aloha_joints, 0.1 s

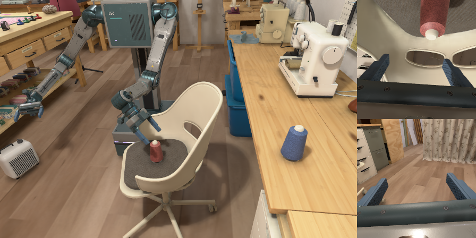R joints -8 44 77 -26 35 -116, 574 -513 595, 91 41 -7, 41 -91 2, 110. L joints 37 -14 66 -54 -90 76, 732 239 635, 24 65 -72, -96 28 -7, 100. Torso joints 525. Camera 1533 484 1275, -82 -13 -56, -12 99 -4
[0.648, -0.239, 1.151, -0.934, -1.565, 1.330, 0.91, -0.137, 0.772, 1.343, -0.451, 0.617, -2.017, 1.00, 0.525]

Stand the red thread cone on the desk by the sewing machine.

[0.599, -0.259, 1.135, -0.970, -1.527, 1.283, 0.91, -0.136, 0.771, 1.343, -0.452, 0.617, -2.017, 1.00, 0.525]
